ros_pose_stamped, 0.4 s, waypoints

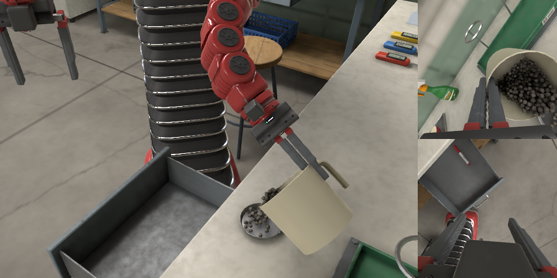R 645 -321 498, 0 0 -100, 0 -100 0, 80. L 850 125 366, 70 51 -50, 14 -78 -61, 3. Camera 1273 -143 840, -75 13 -64, 18 98 0
right_pose: {position: {x: 0.6453, y: -0.3215, z: 0.4983}, orientation: {x: -1.000, y: 0.000, z: 0.001, w: 0.001}}
right_gripper: {position: 0.0800}
left_pose: {position: {x: 0.8501, y: 0.1251, z: 0.3665}, orientation: {x: -0.863, y: 0.063, z: -0.382, w: 0.326}}
left_gripper: {position: 0.0027}

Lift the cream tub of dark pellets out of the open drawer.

right_pose: {position: {x: 0.6453, y: -0.3212, z: 0.4984}, orientation: {x: -1.000, y: 0.001, z: 0.000, w: 0.001}}
left_pose: {position: {x: 0.8387, y: 0.1160, z: 0.3529}, orientation: {x: -0.931, y: 0.062, z: -0.279, w: 0.228}}
left_gripper: {position: 0.0000}
